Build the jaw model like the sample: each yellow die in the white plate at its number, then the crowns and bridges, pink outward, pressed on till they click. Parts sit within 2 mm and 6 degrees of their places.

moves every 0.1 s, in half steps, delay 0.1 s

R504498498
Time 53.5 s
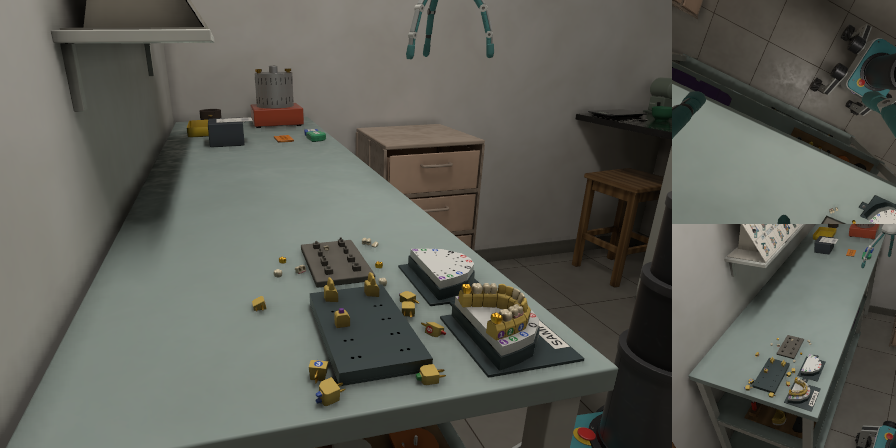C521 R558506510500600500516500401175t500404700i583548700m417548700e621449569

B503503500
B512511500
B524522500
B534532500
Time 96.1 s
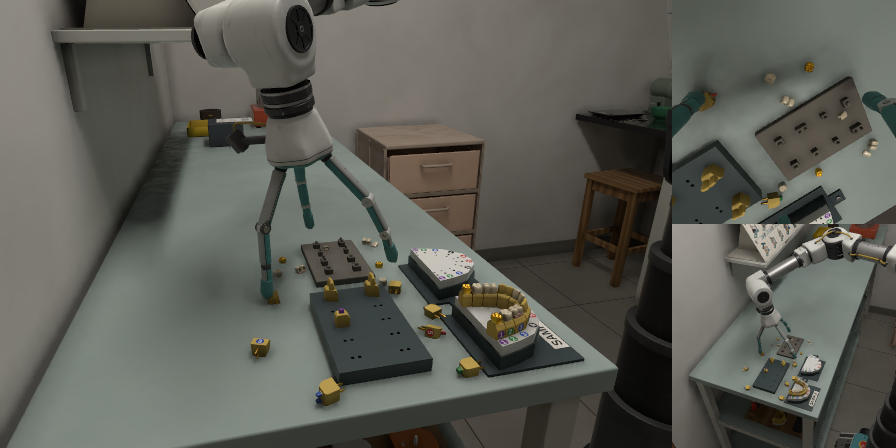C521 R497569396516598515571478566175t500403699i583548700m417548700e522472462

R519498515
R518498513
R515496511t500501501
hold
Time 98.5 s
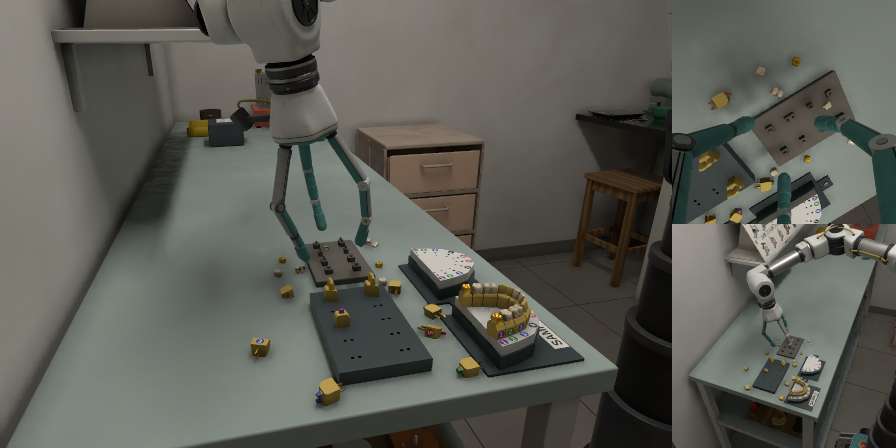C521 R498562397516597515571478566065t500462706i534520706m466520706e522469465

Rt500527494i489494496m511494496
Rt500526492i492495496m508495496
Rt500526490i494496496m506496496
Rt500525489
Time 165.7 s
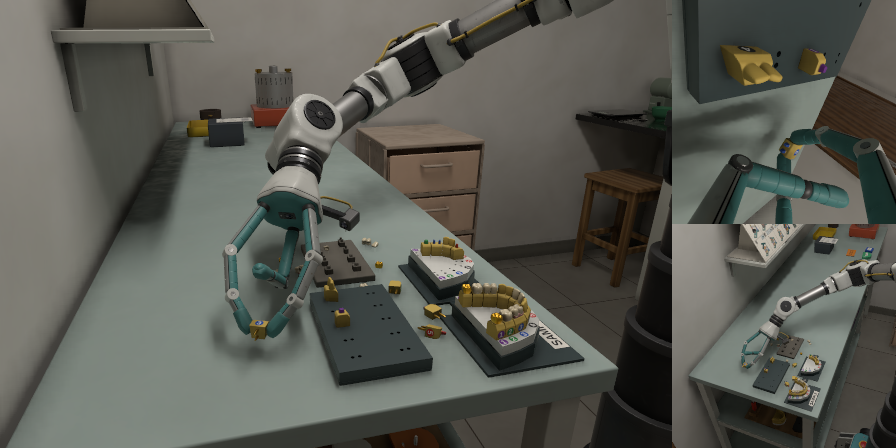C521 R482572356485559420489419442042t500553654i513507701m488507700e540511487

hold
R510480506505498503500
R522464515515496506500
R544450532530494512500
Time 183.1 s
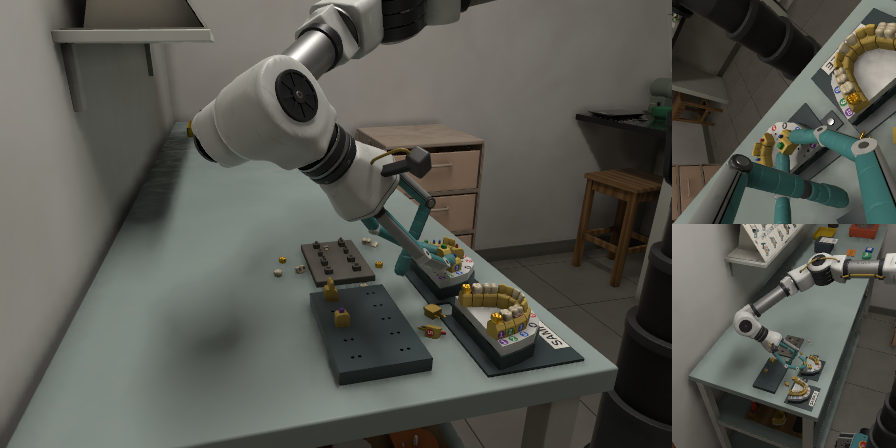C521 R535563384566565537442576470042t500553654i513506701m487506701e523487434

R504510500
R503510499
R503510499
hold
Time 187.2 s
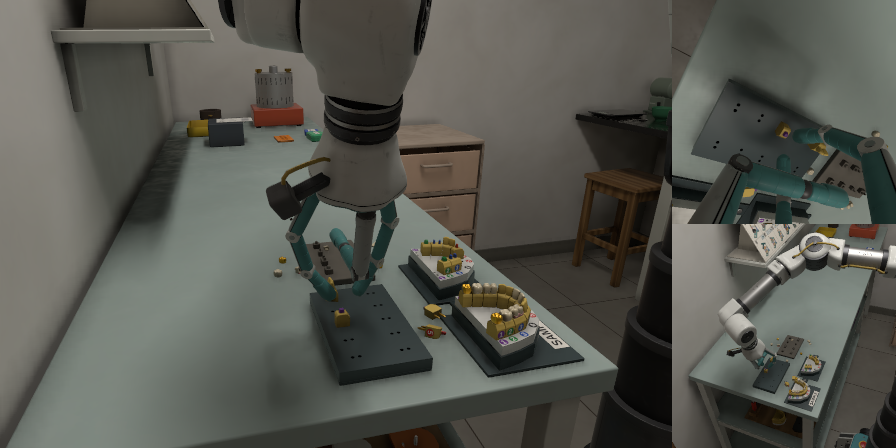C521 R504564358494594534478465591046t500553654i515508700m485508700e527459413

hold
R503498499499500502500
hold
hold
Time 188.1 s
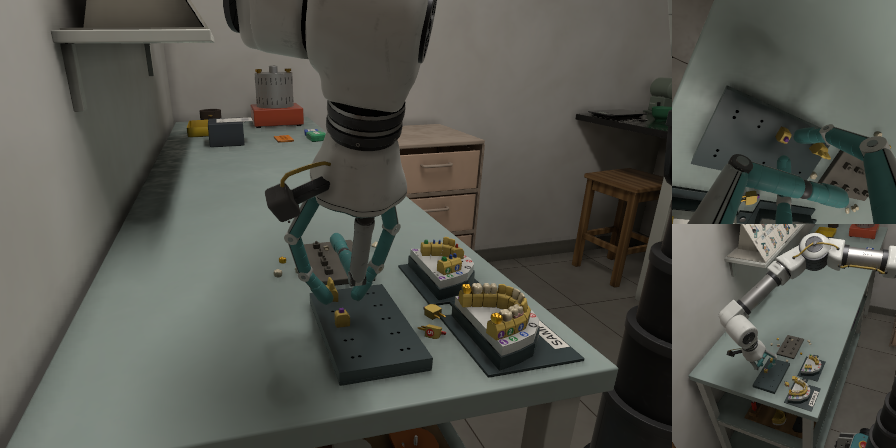C521 R503565358493594533480466592049t500553654i516510699m483510699e527459413

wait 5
R503512499
R503524499500498500500
R502530501
R500528500
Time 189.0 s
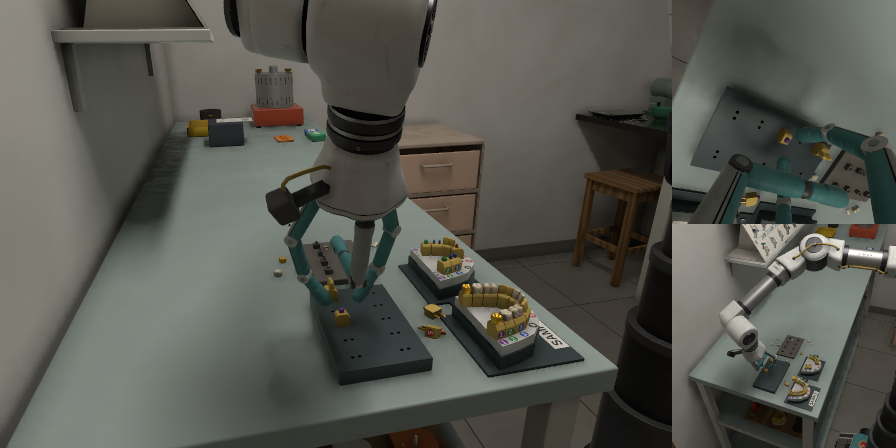C521 R504567358493594533480466592050t500553654i518510700m482510700e527460413

R501520498
R503516499
hold
R503506499
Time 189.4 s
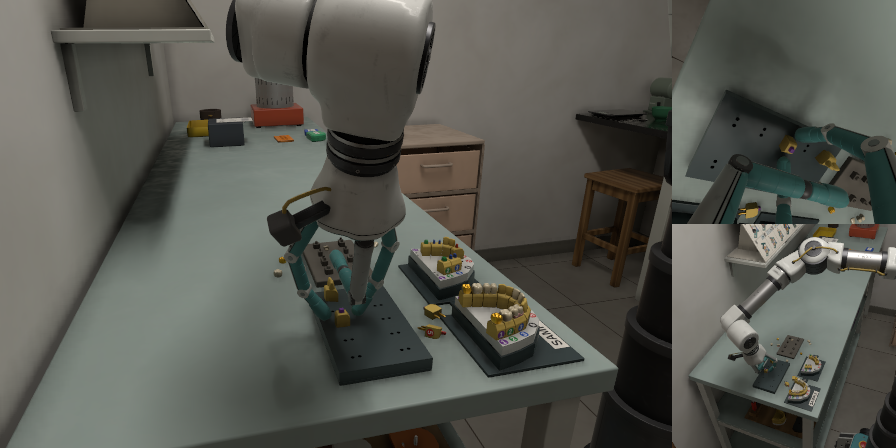C521 R503571358493594533479466592050t500553654i518510700m482510700e527463412

hold
hold
hold
hold
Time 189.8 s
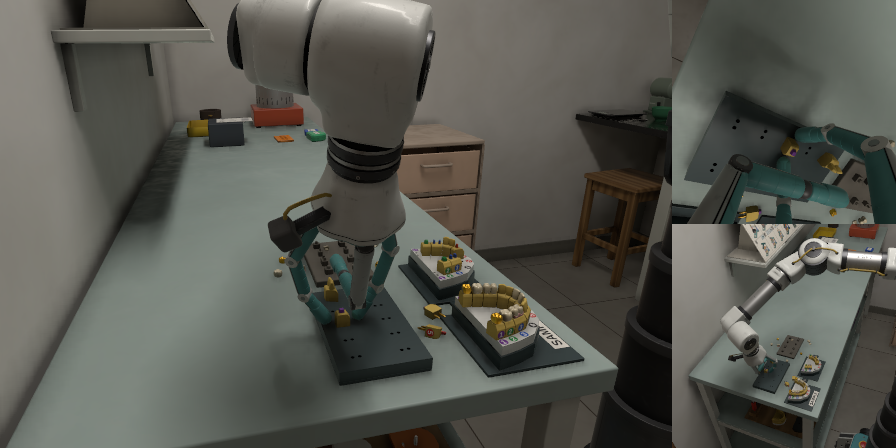C521 R503572358493594533479466592050t500553654i518510700m482510700e527464412

Ri497499501m503499501
hold
Ri497498500m503499500
Ri496497499m504498499
Ri496497499m504497499
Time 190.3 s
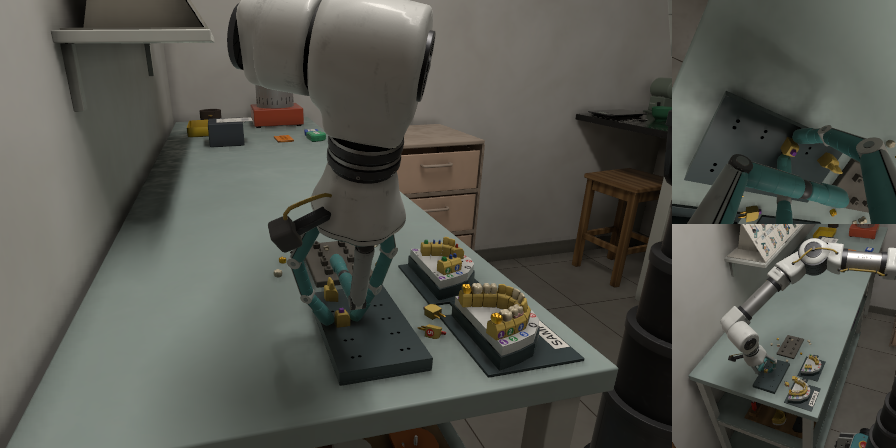C521 R503572358493594533479466592046t500553654i515508700m485509700e527464412

Ri496498500
Ri496499500m503498500
Ri495499500m504499500
Ri494499499
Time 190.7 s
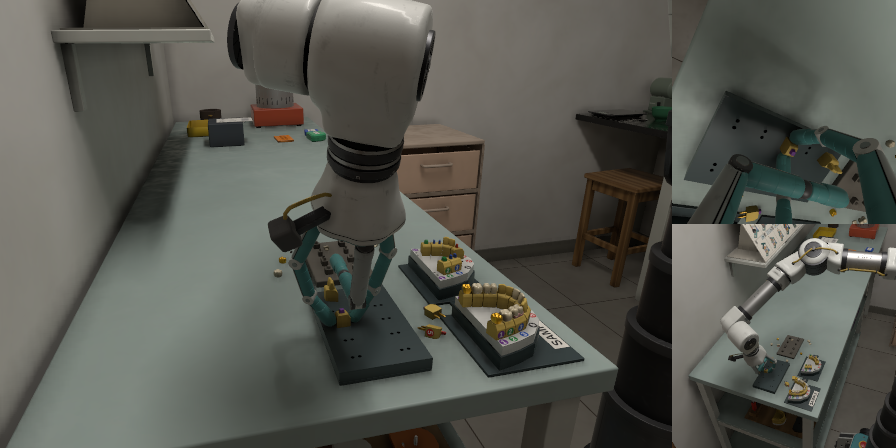C521 R503572358493594533479466592042t500553654i513507700m487507700e527463412

Ri493499498m505499499
Rm507498498
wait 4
R501496498
R501494498
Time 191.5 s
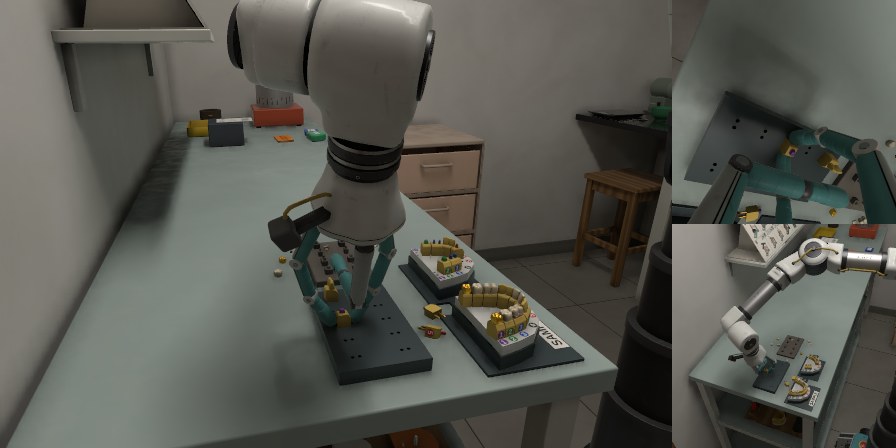C521 R503572358493594533479466592042t500553654i512507700m487507701e527463412

R501490498
R503486499
R503482499
R503478499
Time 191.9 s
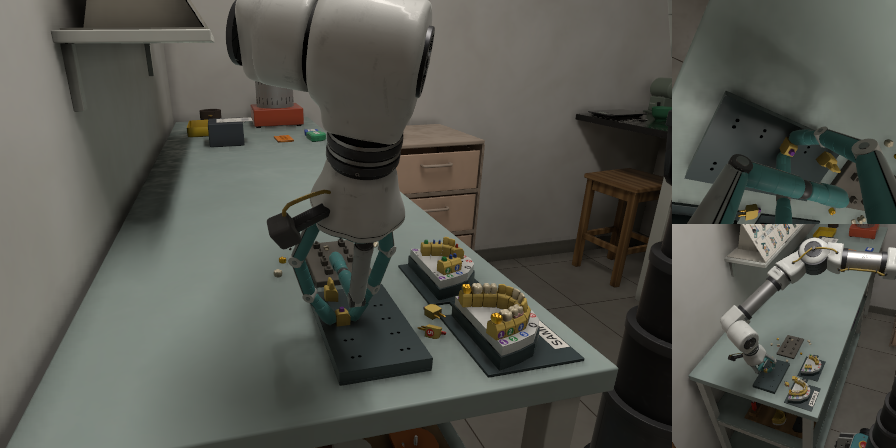C521 R503571358493594533479466592042t500553654i512506700m487507701e527463412

R504472498
R504468498
R504474498
hold
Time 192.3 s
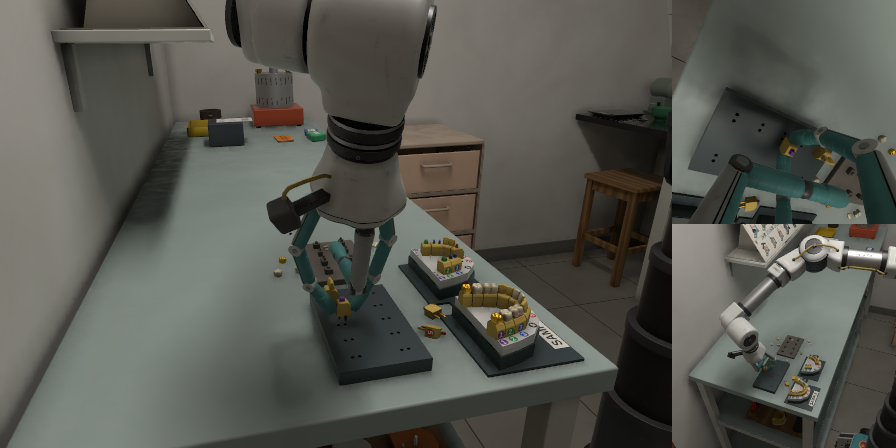C521 R503567358493594533479466592042t500553654i512506700m487507701e526461413

hold
hold
hold
R507488504500508500500
R514478512497520501500
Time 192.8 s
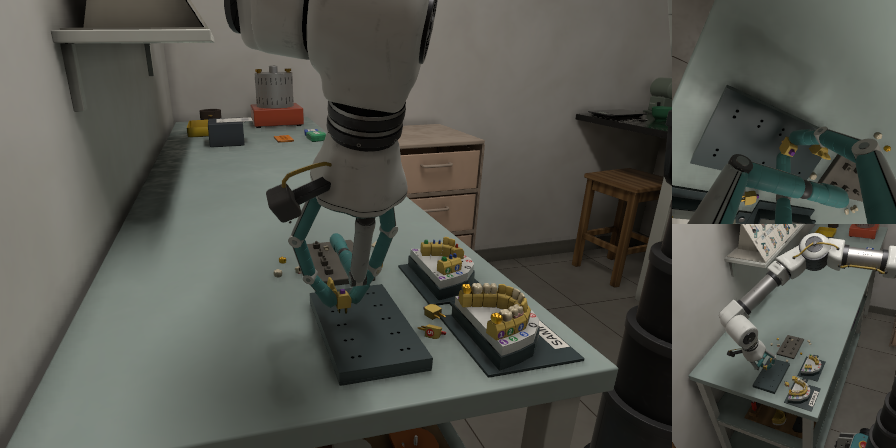C521 R503565358493594533479466592042t500553654i512506700m487507701e526460413

R527472525493538501500
R538472538490556501500
R550478549488576500500e481476577
R559482559488592500500
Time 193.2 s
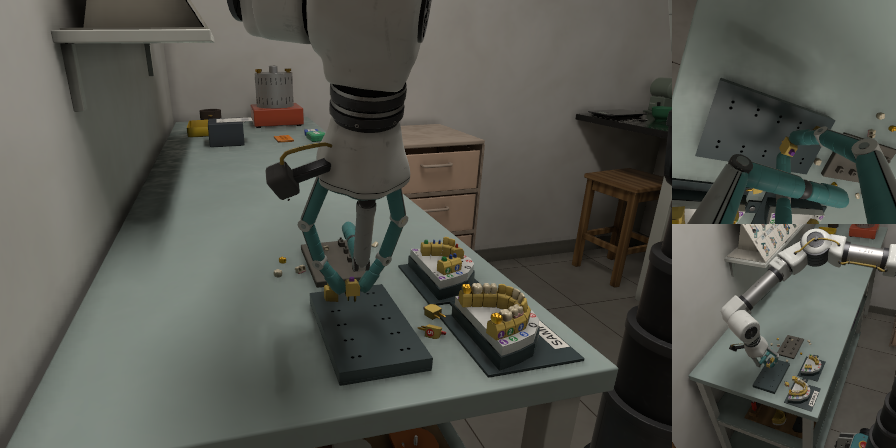C521 R507562361497595531494469595042t500553654i512506700m487507701e525457418

R566486563492602498500
R570490567496606495500
R570494567499608493500
R570498567503606490500
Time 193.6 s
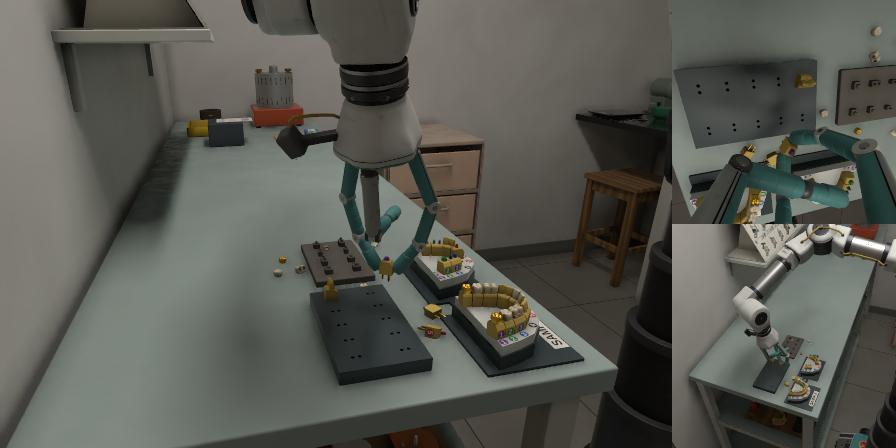C521 R517560370511597524540474588042t500553654i512506700m487507701e522454433

R563500559506596490500
R556504551508584491500e499502578
R544508539508566491500e501506556
R533510528507548492500
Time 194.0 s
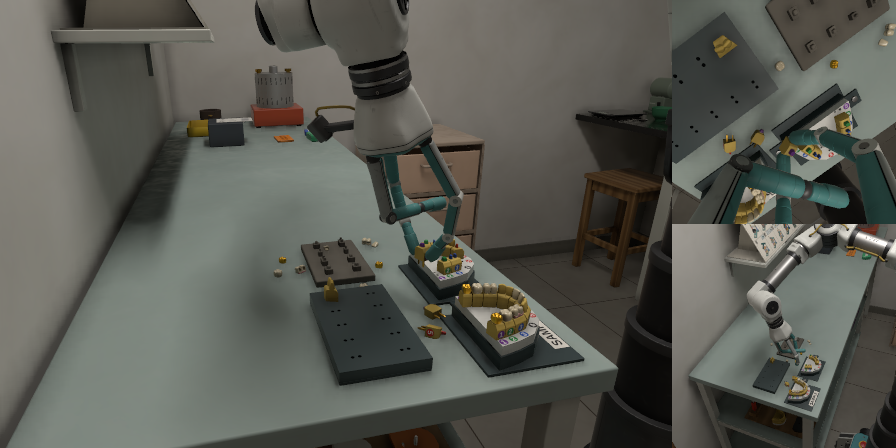C521 R527560379526595515578470556042t500553654i512506700m487507701e521454448

R521508516506528494500
R512504507
R506502501501506498500
hold
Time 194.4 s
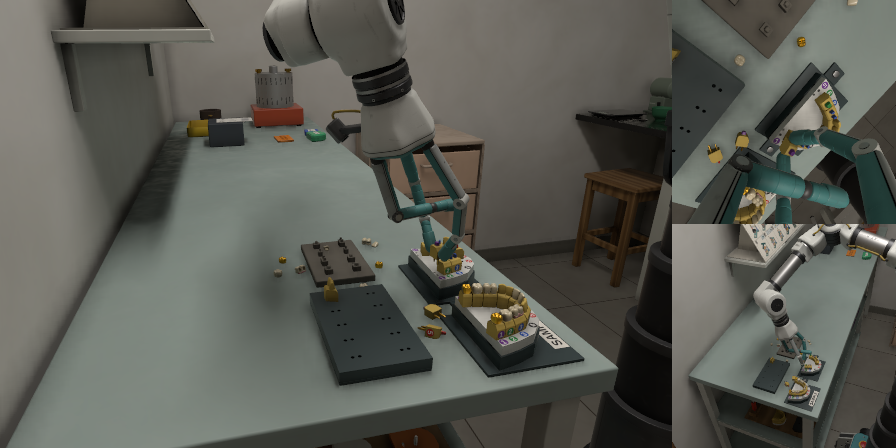C521 R531562382532594512586466537042t500553654i512506700m487507701e521454452

R503498499
hold
hold
R501498498
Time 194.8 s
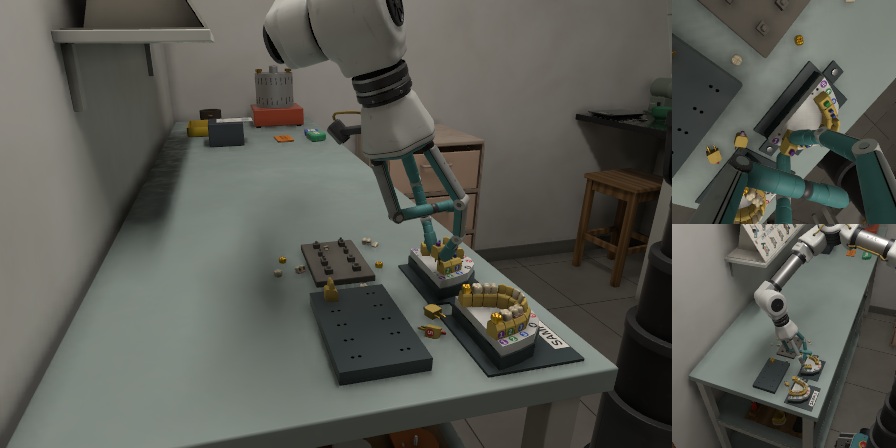C521 R532562382533594512586465537042t500553654i512506700m487507701e521454453

R498502499502500501500
R498508499
R501514498
R503516499
R504514500
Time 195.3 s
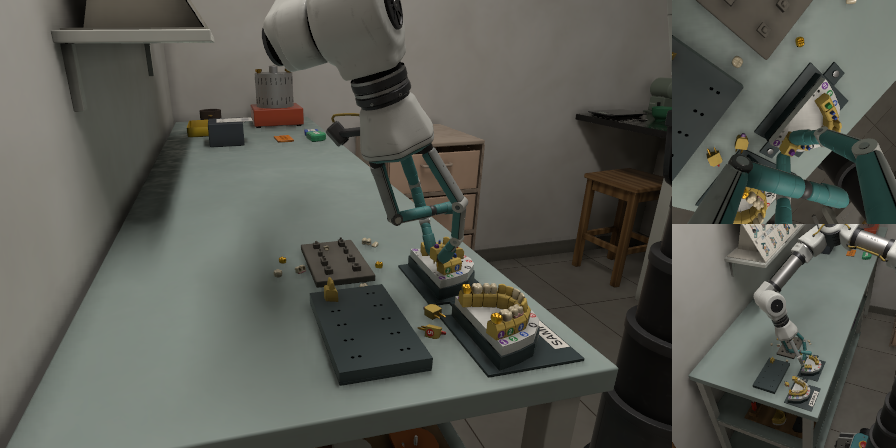C521 R531563383532594512587465536042t500553654i512506700m487507701e521455452

R504512500
R505510499
R504510498
R504510498
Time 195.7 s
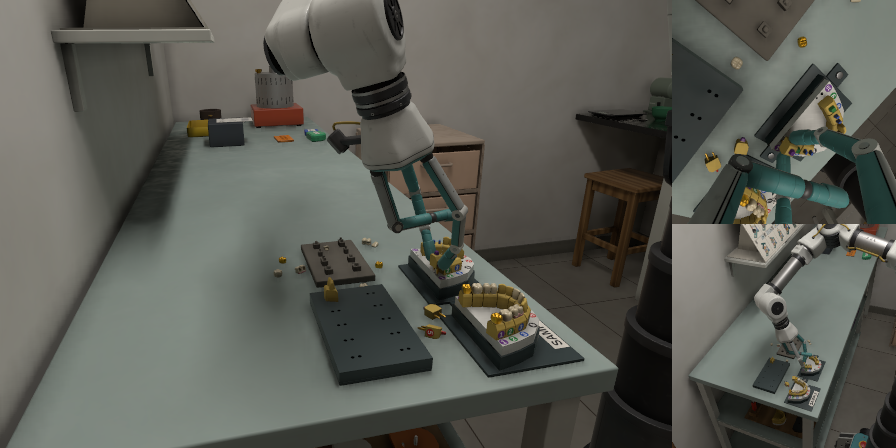C521 R532565383532594512587465536042t500553654i512506700m487507701e521456452

R503510499
R503508499
hold
hold
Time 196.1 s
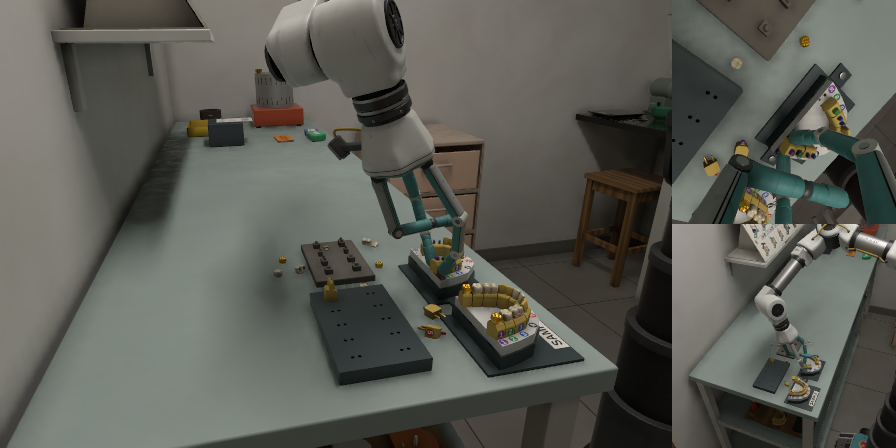C521 R532567383532594512587465536042t500553654i512506700m487507701e521457452

hold
hold
Ri503502499m497502499
Ri502501499m498501499
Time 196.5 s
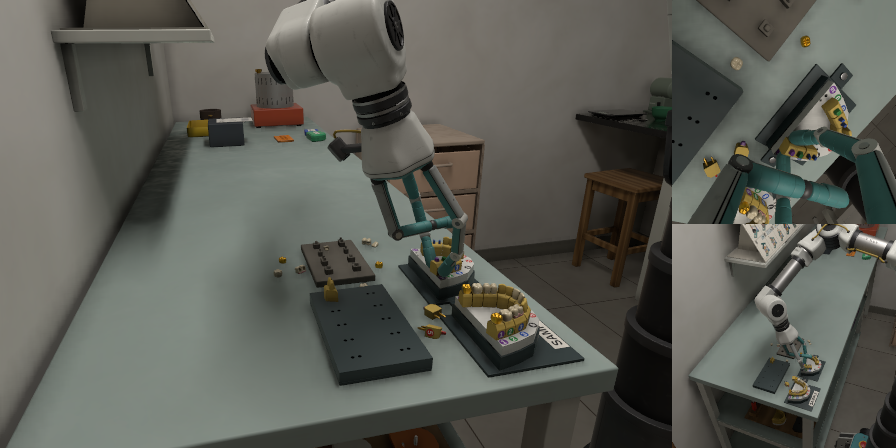C521 R532567383532594512587465536042t500553654i512506700m487507701e521458452

Ri503502499m497502499
Ri503502500m497502500
hold
Rm499501500
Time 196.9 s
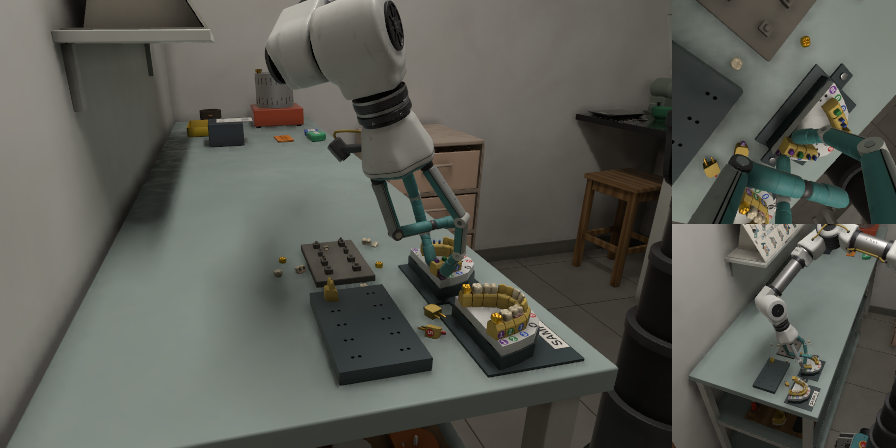C521 R532568383532594512587465536047t500553654i515508699m484509700e521458452

Ri501501500
Ri501501500
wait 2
R501494498
R501488498
R502482497
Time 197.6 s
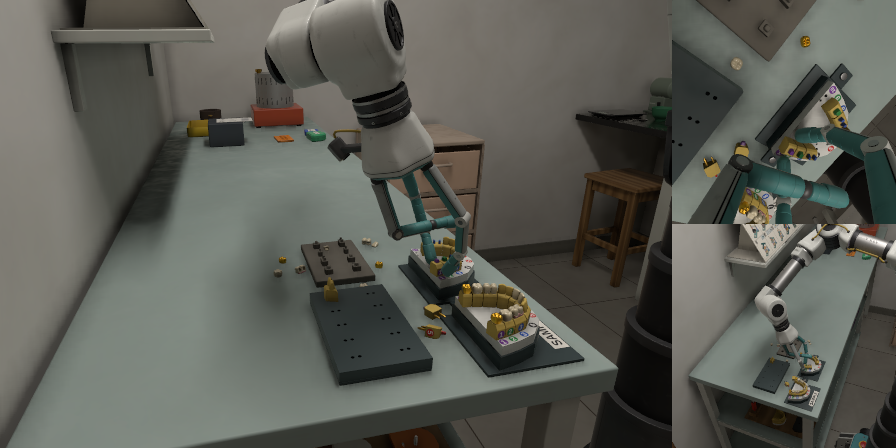C521 R532567383532594512587465536049t500553654i517510700m483510700e521458452

R504476498
R504472498
R503468499500504500500
R500470496501522503500
